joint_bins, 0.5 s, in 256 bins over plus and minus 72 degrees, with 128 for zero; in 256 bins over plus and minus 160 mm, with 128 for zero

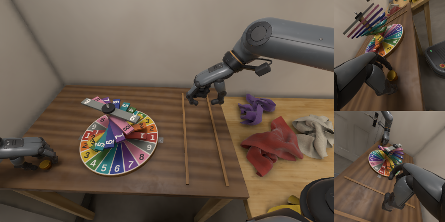R joints 60 102 -47 127 131 -62 -29, 442 -214 191, -14 2 -99, 36 93 -3, 24, tips 17 19 107, 26 74 109, 6 44 75, -13 41 66. L joints 72 106 -91 117 135 -46 -71, 440 350 28, 0 1 -100, -31 95 1, 28, tips 17 -16 123, 26 -77 125, 6 -44 75, -13 -40 67. Torso joints 629. Base. Camera 129 -17 524, 67 -15 -73, -22 -98 0

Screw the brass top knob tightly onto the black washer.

128 128 128 128 128 128 128 64 128 128 128 128 128 128 128 128 128 128 128 128 128 128 128 127 130 127 126 29 128 118 128 127 137 128 128 128 128 128 128 128 128 128 128 128
